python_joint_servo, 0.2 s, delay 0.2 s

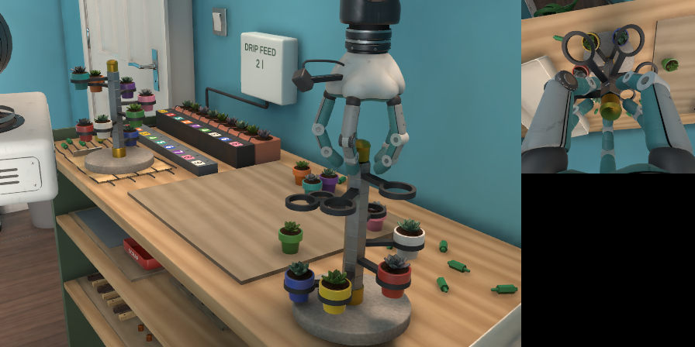R joints 16 25 103 0 53 -58, 568 -145 250, 0 0 -100, 74 67 0, 47, tips 0 -31 147, 30 -10 146, 18 25 147, -20 26 147, -30 -10 147. Torso joints 804. Camera 160 -844 504, 33 89 -33, 94 -35 0
arm.servo_j([0.280, 0.429, 1.794, -0.001, 0.918, -1.013])
arm.gripper.move(0.047)
arm.move_thumb(0.000, -0.031, 0.147)
arm.move_index(0.030, -0.010, 0.146)
arm.move_middle(0.018, 0.025, 0.147)
arm.move_ring(-0.020, 0.026, 0.147)
arm.move_little(-0.030, -0.010, 0.147)
torso.move(0.804)

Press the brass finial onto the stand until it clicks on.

arm.servo_j([0.278, 0.425, 1.793, -0.001, 0.922, -1.012])
arm.gripper.move(0.046)
arm.move_thumb(0.000, -0.032, 0.147)
arm.move_middle(0.018, 0.026, 0.147)
arm.move_ring(-0.019, 0.025, 0.147)
